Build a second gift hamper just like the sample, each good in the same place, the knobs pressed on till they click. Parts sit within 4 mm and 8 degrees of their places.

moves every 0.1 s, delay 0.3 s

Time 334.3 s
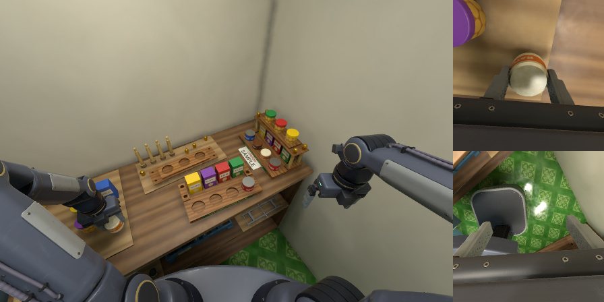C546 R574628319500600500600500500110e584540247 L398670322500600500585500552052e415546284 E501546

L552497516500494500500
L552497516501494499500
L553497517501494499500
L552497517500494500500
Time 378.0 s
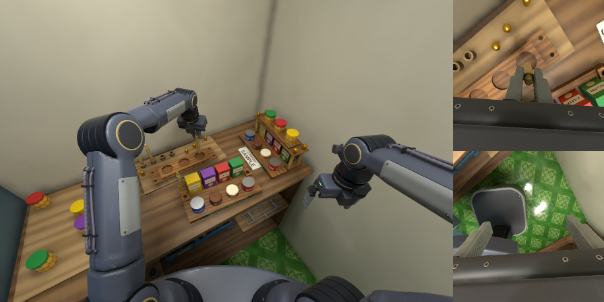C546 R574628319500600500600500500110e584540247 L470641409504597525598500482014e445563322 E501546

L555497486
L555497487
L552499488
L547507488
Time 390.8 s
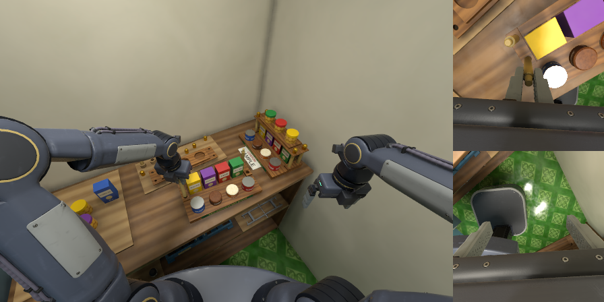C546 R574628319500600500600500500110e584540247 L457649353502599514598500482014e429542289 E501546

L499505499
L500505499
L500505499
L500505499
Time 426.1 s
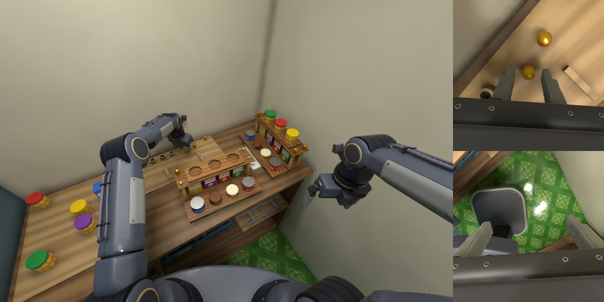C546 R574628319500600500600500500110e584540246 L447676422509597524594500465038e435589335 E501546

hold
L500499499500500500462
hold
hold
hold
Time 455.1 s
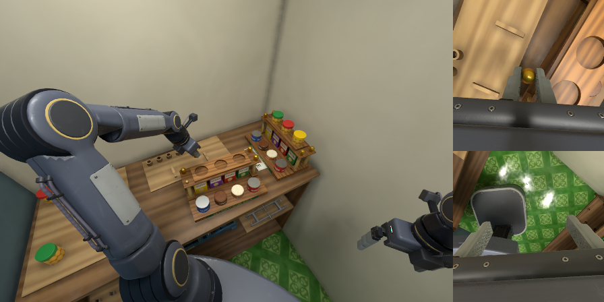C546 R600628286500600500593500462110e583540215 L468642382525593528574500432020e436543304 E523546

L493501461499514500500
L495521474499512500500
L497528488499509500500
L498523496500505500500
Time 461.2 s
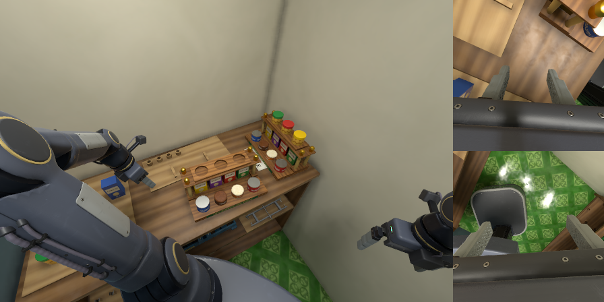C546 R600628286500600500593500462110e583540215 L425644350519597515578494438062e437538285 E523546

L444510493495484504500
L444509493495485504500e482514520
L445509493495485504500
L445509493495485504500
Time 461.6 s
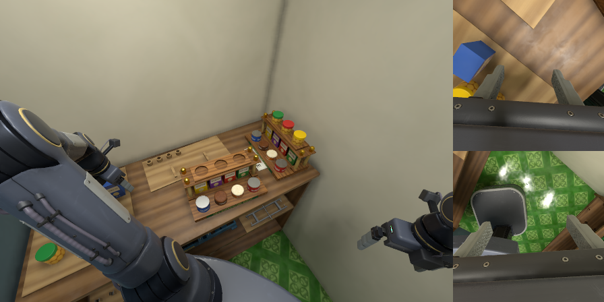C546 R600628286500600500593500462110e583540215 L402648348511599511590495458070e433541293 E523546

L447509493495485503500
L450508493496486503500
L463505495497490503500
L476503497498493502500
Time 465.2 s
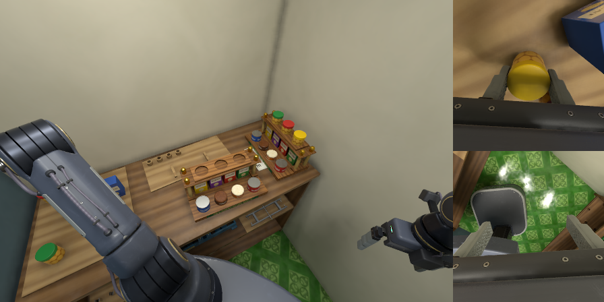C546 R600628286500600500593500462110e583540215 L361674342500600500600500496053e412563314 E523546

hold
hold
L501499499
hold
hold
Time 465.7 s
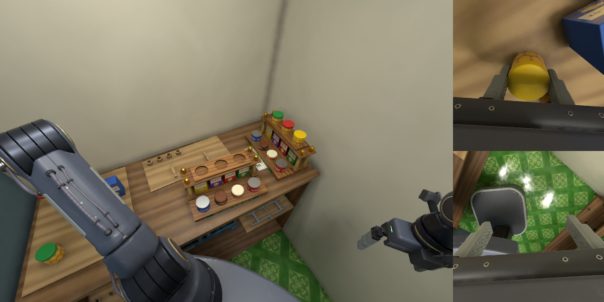C546 R600628286500600500593500462110e583540215 L361674342500600500600500496053e412563314 E523546

L500490499
L500478499
L500462499
L502451499
L507444501
L514447502
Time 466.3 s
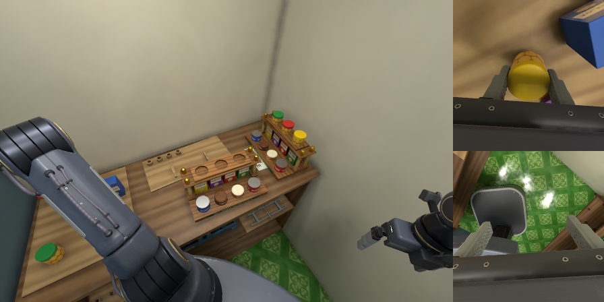C546 R600628286500600500593500462110e583540215 L361668342500600500600500496053e413561313 E523546

L528456507
L541468510
L551480512
L554488513
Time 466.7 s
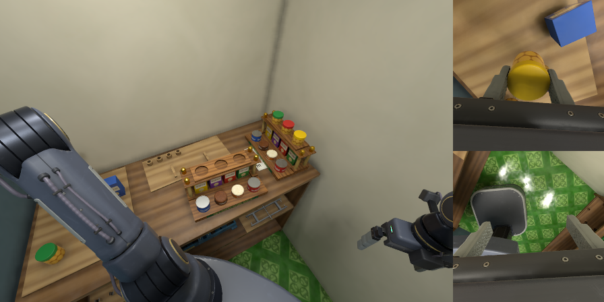C546 R600628286500600500593500462110e583540215 L365647343500600500600500496053e421551306 E523546

L555492514
L555492514
L556491514
L555491513
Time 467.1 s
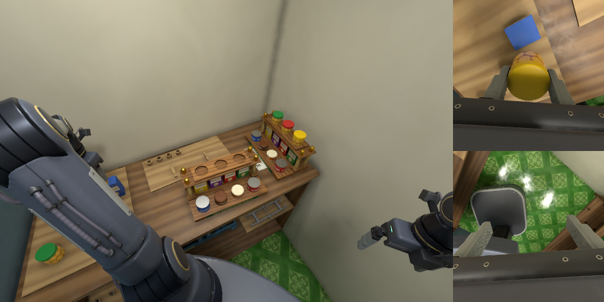C546 R600628286500600500593500462110e583540215 L386639349500600500600500496053e430543298 E523546

L556492514
L556492514
L557492514
L555492513
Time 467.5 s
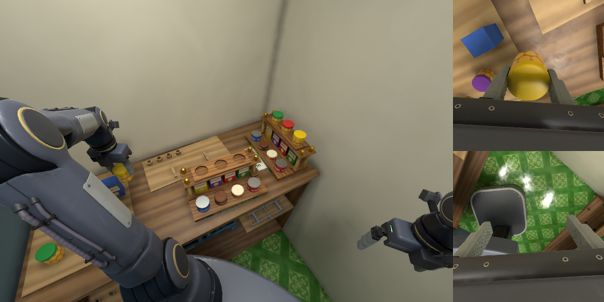C546 R600628286500600500593500462110e583540215 L409636355500600500600500496053e435540292 E523546

L555492513
L554491514
L555491514
L555492514
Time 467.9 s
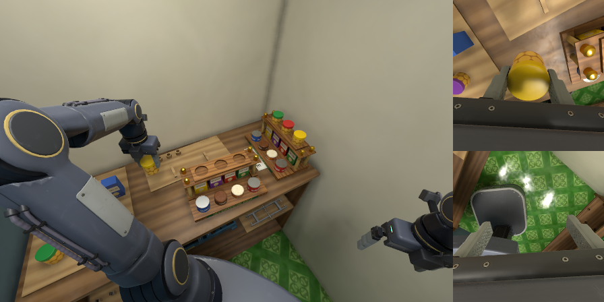C546 R600628286500600500593500462110e583540215 L433633361500600499600500496053e436539291 E523546

L556492513
L554492513
L555492513
L555492514
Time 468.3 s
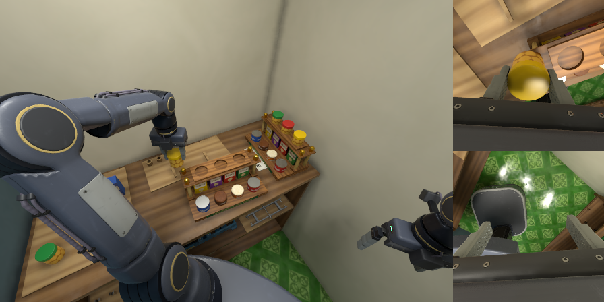C546 R600628286500600500593500462110e583540215 L456629368500600499600500496053e438540297 E523546

L556491514
L555491514
L554492513e521511528
L555492513
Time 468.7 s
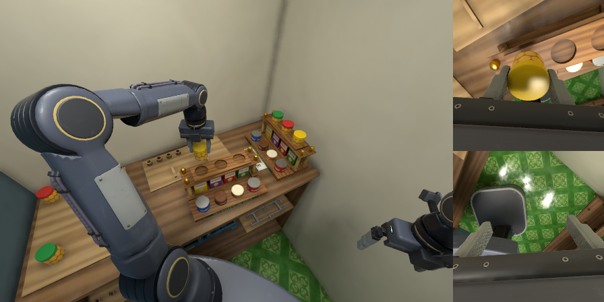C546 R600628286500600500593500462110e583540215 L479626374500600499600500496053e443542307 E523546

L554497513
L550505512
L533523508
L516538504
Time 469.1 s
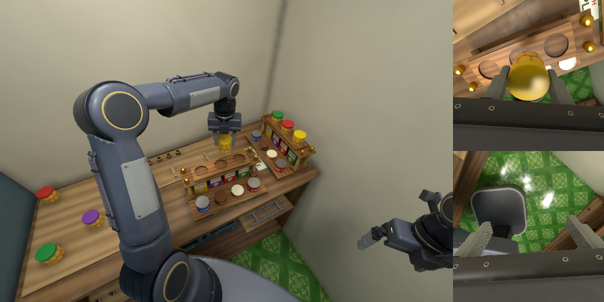C546 R600628286500600500593500462110e583540215 L502623380500600499600500496053e452546319 E523546

L504538501
L500527499
L499513499
L498504499
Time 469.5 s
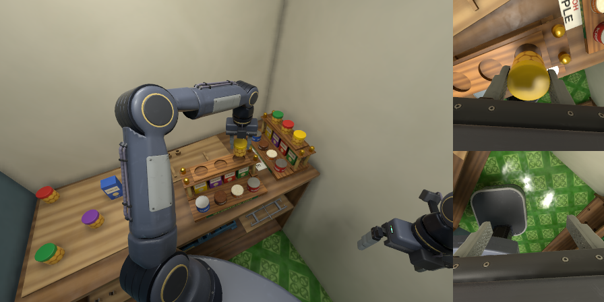C546 R600628285500600500593500462110e582540215 L514634383500600499600500496053e462552328 E523546

hold
hold
hold
hold
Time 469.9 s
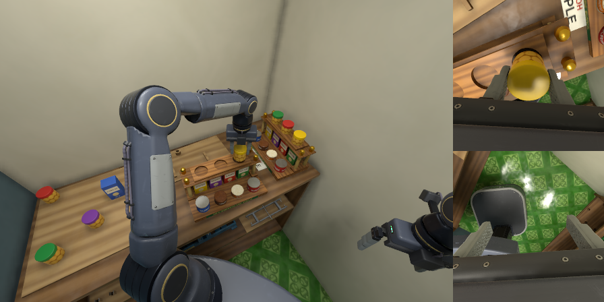C546 R600628285500600500593500462110e582540215 L514640383500600500600500496053e463554330 E523546

hold
L499499499
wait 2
L499500499
L498501499
L498503500
L499504500
L500505499
L500505499
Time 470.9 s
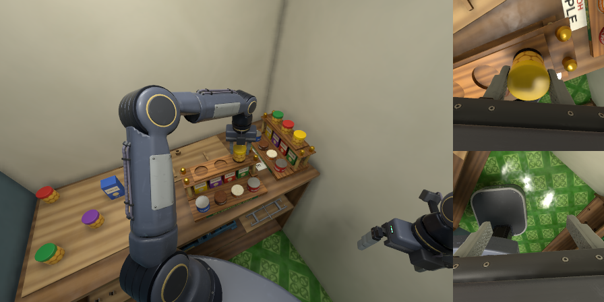C546 R600628285500600500593500462110e582540215 L514640383500600500600500496053e463554330 E523546

L499505499
L499506499
L499504499
hold
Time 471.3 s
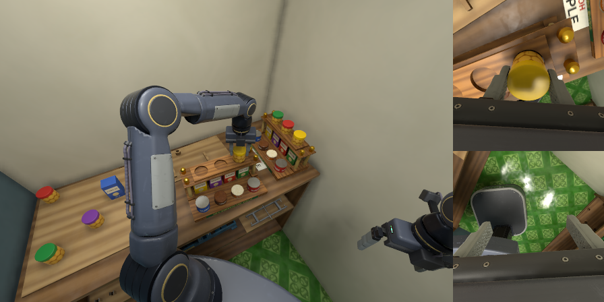C546 R600628285500600500593500462110e582540215 L514642383500600500600500496053e463554331 E523546

hold
L500500499500500500510
hold
hold
hold
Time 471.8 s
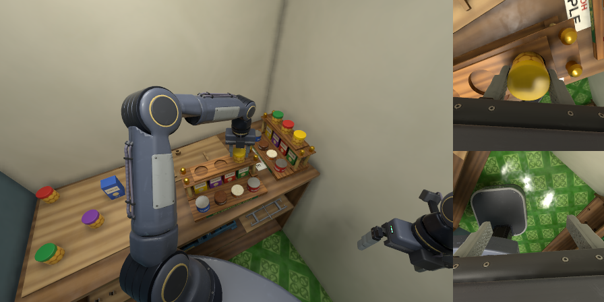C546 R600628285500600500593500462110e582540215 L514644383500600500600500496053e463555331 E523546

L499498499
L499490499
L499480499500500500507
L499465499501498500500
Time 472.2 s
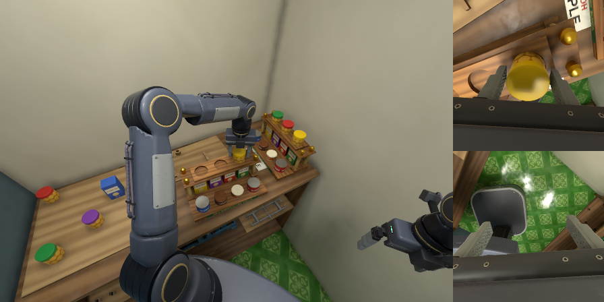C546 R600628285500600500593500462110e582540215 L514644383500600499600500496063e463555331 E523546

L496455499502495500500
L481461497503494501500
L463476495503494501500
L449492493503493501500
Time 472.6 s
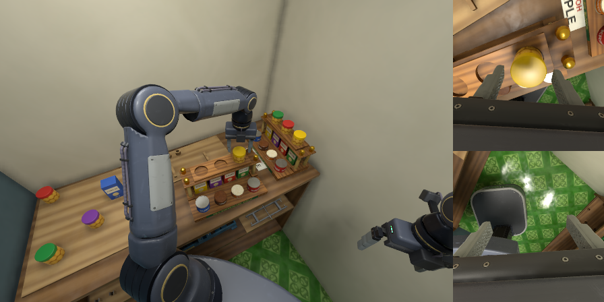C546 R600628285500600500593500462110e582540215 L514634383500600500600500498070e462553329 E523546

L444504492502493501500
L443510491502494502500
L442511491503494502500
L443511491503494501500
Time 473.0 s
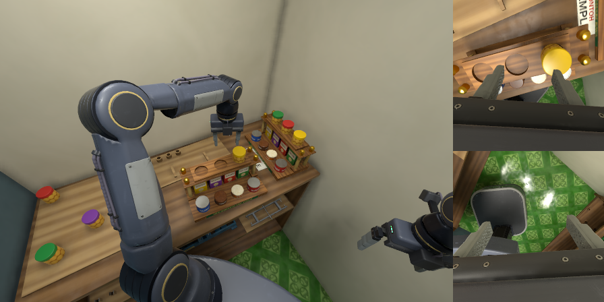C546 R600628286500600500593500462110e583540215 L498626381499600505600501507070e454546319 E523546

L442511492503493501500
L444510492502493501500
L443510491502493502500
L443510491503494502500
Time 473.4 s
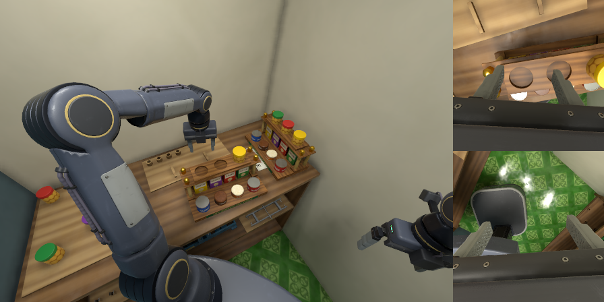C546 R600628286500600500593500462110e583540215 L474631378496600508599502516070e445542309 E523546

L442511491503494502500
L442510491503493501500
L442511491503493501500
L444510492503493501500
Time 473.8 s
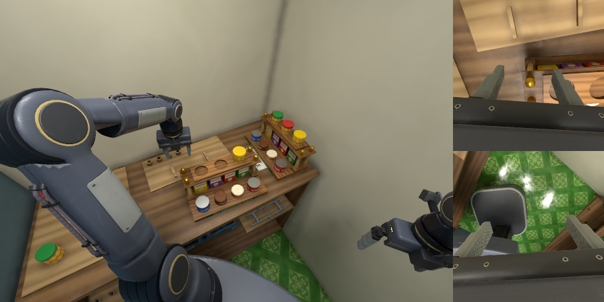C546 R600628286500600500593500462110e583540215 L451635374493599512597504525070e439541301 E523546

L443511491503493502500
L444510491503494502500
L442510491503494502500
L444510492503494501500
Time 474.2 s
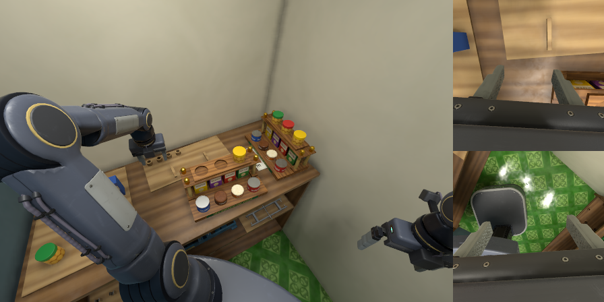C546 R600628286500600500593500462110e583540215 L427640371491599515594503535070e437540297 E523546

L444510492503493501500
L442511491503493502500
L443510491503493502500
L444510491503494502500e483512511
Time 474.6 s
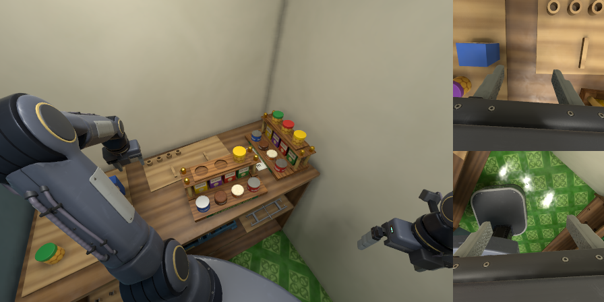C546 R600628286500600500593500462110e583540215 L403645368488598518590503543070e434541298 E523546

L444510491503494501500e480514511
L442511491503493501500e478516512
L444510492503493502500
L443510491503493502500
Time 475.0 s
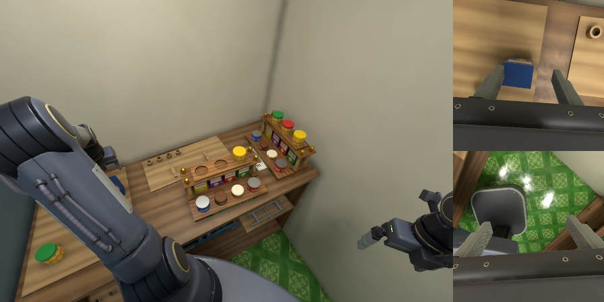C546 R600628286500600500593500462110e583540215 L379649364484597520585503552070e429545303 E523546

L444510491503494502500
L443510491503494502500
L443510491503493501500
L444510491503493501500
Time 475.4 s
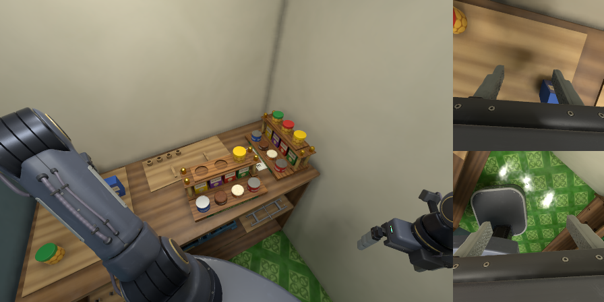C546 R600628286500600500593500462110e583540215 L356654361480596522580502560070e420553308 E523546

L445510491503494502500
L447510492503494502500
L449509492503494502500
L460507493502495502500
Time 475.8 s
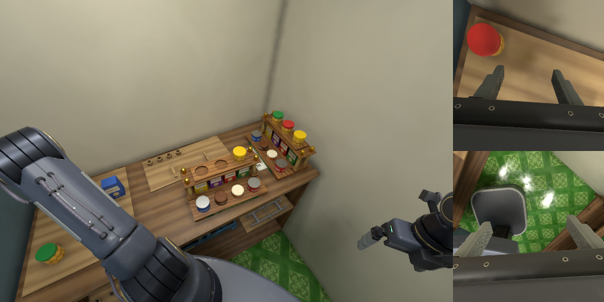C546 R600628286500600500593500462110e583540215 L332659357477594524574501568070e408565310 E523546

L473504495502496501500
L487501498
L496499499
hold
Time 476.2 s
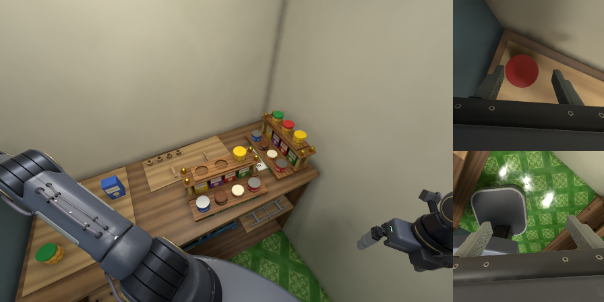C546 R600628286500600500593500462110e583540215 L313663354473593525568500573070e397581311 E523546

hold
hold
hold
hold
L501498500
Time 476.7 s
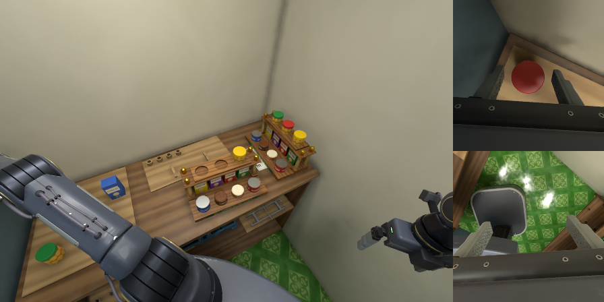C546 R600628286500600500593500462110e583540215 L310663354473593525568500574070e395584310 E523546

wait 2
L501499499
hold
L501501499
L501504499
L502509499
L501516499
L501520499
L501520499
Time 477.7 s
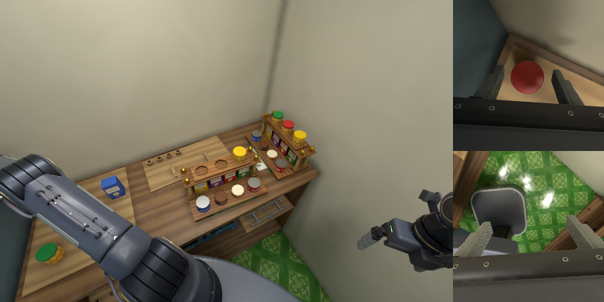C546 R600628286500600500593500462110e583540215 L310664354473593525568500574070e395584310 E523546

L501512499
L501505499
hold
hold
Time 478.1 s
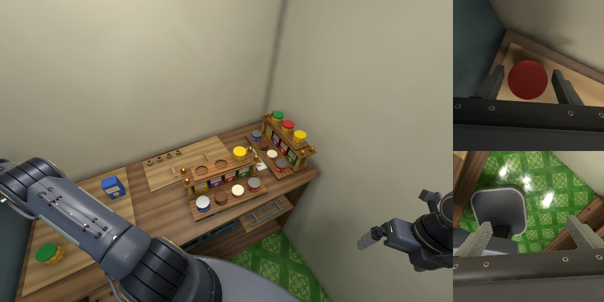C546 R600628286500600500593500462110e583540215 L311672354473593525568500574070e394588311 E523546

L500499499500500501460
L500499499500500500460
L501499499500500500460
hold
L501498500500500500460
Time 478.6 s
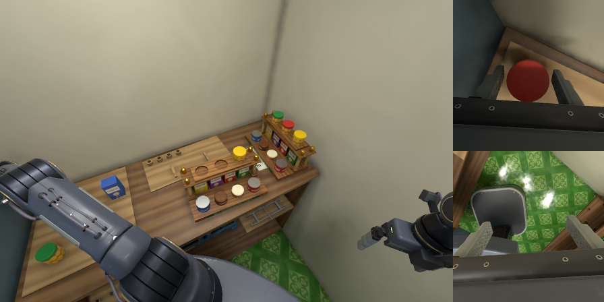C546 R600628286500600500593500462110e583540215 L311673354472593525568500574070e393588311 E523546

L501498500500500500490
L501499499500500500490
L500499499500500500490
hold
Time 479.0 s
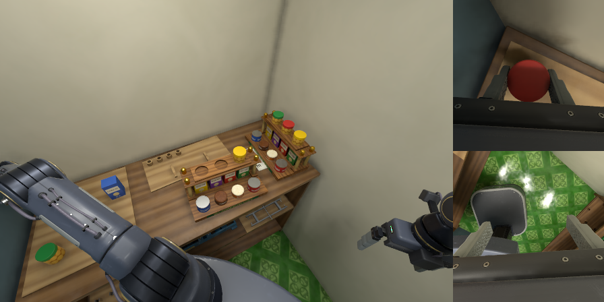C546 R600628286500600500593500462110e583540215 L311673354473593525568500574053e393588311 E523546

hold
L501498499
hold
hold
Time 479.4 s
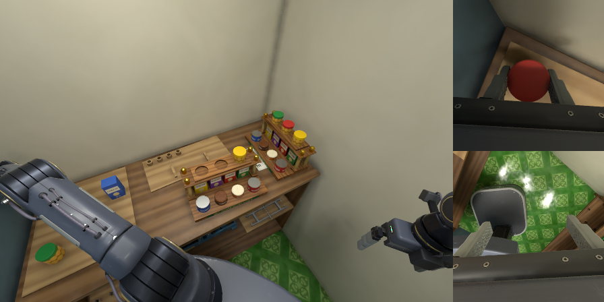C546 R601628286500600500593500462110e583540215 L311673354473593525568500574053e393589311 E523546

hold
L501490499
L501479499500501500500
L501464500500503501500
L504454500500505500500
